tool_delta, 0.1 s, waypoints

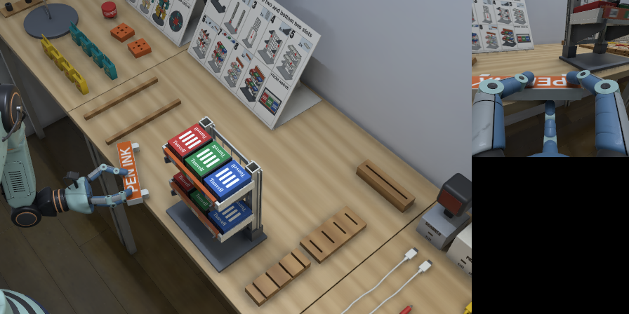R -299 1194 845, 97 0 25, 22 50 -84, 56, tips 0 -36 147, 31 18 147, -31 17 146. Base. Camera 2062, -1 79 62, 100 1 0

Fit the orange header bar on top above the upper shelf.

R500500500499499499488t500509500i492496500m507497501 B500500500
